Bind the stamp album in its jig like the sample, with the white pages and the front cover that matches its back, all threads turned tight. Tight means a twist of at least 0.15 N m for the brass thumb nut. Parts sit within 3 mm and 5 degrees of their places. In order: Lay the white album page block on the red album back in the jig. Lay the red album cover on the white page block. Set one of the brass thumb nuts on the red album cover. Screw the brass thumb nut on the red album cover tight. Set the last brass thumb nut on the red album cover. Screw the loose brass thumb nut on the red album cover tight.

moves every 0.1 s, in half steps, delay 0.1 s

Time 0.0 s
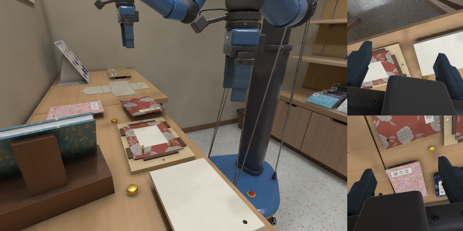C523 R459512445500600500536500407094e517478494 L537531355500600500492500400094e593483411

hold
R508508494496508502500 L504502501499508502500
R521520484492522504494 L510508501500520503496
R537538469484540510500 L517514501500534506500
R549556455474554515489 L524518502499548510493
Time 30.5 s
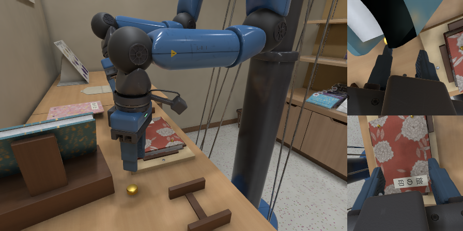C523 R473545386536586465410522462066e513494459 L482565333495600502516498599037e554498371

R501492506 L497500483
L499498496498500500503
hold
L502500500500500500500
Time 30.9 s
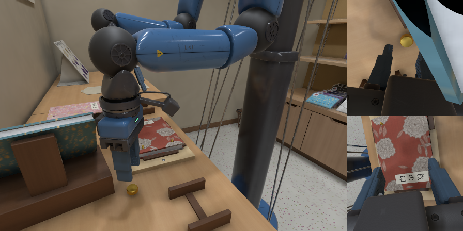C523 R473543388536586465410522462066e513494459 L481565328500600500513500599037e549498369

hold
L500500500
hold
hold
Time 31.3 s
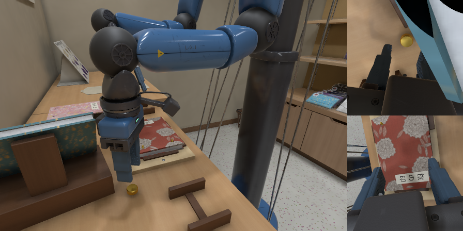C523 R473543388537586465410522462066e513494459 L481565328500600500513500599040e549498369

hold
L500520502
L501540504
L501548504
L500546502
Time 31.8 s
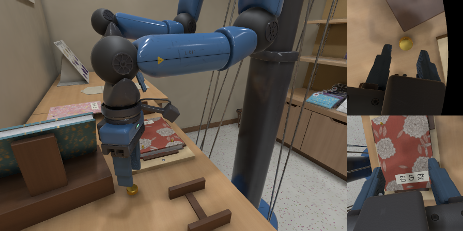C523 R473543388537586465410522462066e513494459 L481569328501600500513500599040e549498369

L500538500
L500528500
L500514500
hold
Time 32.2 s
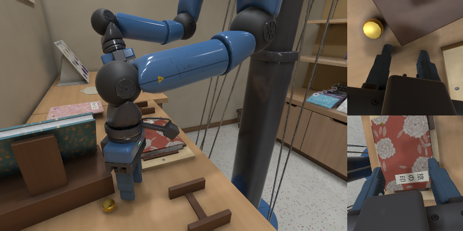C523 R473543388537586465410522462066e513494459 L481578329501600500513500599040e547498368

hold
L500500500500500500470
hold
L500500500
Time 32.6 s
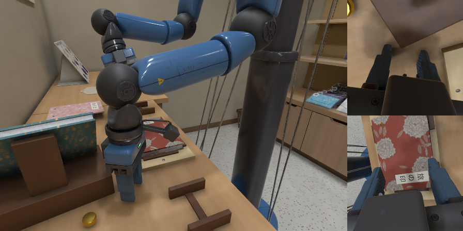C523 R473543388537586465410522462066e513494459 L481579329500600500513500599040e547498368

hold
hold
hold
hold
